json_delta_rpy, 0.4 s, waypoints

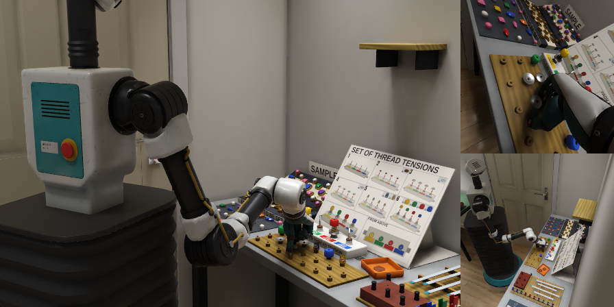R 493 -285 9, 1 0 -100, 98 21 1, 21, tips 17 22 106, 17 72 108, 6 44 74, -10 40 66, -21 39 60. Base. Camera -954 -917 617, 85 49 -20, 50 -87 -1

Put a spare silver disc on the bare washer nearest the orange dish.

{"arm": {"position": {"x": 0.0, "y": 0.1, "z": 0.0}, "grip": 0.14, "thumb": {"thumb_x": 0.0, "thumb_y": 5.0, "thumb_z": 0.0}, "index": {"index_x": 0.0, "index_y": -5.0, "index_z": 0.0}, "middle": {"middle_x": 1.0, "middle_y": 0.1, "middle_z": -0.5}, "ring": {"ring_x": 0.0, "ring_y": 0.1, "ring_z": 0.0}, "little": {"little_x": 0.3, "little_y": -0.1, "little_z": 0.0}}, "base": {"forward": -0.2, "left": -0.2, "turn_left": 0.0}}
